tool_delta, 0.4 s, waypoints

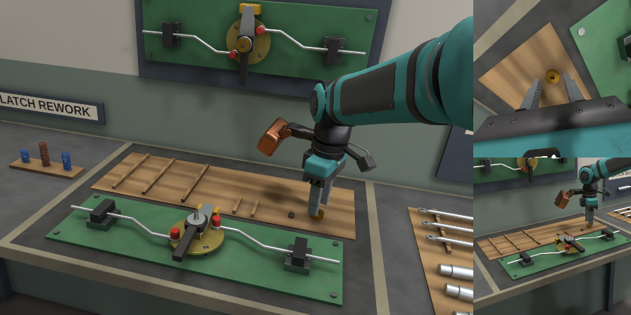R 198 443 682, 0 100 0, -57 0 -83, 44. Camera 480, 2 45 89, 100 -5 0

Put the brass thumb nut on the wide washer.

R500501520500500500500
